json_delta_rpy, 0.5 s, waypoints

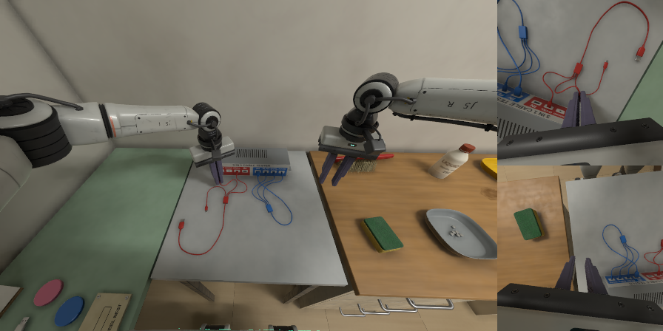R 473 -236 139, 0 0 -100, 26 97 0, 25. L 542 118 47, 0 0 -100, -50 87 0, 5. Base. Head 1 46. Camera 151 1 528, 70 1 -72, 1 -100 0

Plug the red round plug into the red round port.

{"right": {"position": {"x": -0.1, "y": -0.1, "z": 0.1}}, "left": {"position": {"x": 24.1, "y": -30.7, "z": -5.5}, "rotation": {"roll": 0.1, "pitch": -0.1, "yaw": -30.4}, "grip": 0.00}, "base": {"forward": 0.2, "left": 0.0, "turn_left": 0.0}}
